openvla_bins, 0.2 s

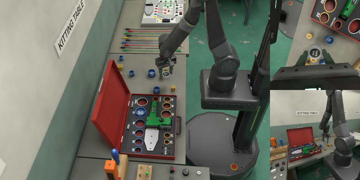R 182 -97 1572, 9 68 73, -93 32 -19, 53. Base. Camera 1191, -9 -69 -72

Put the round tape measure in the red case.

101 147 112 127 128 128 99 128 128 128
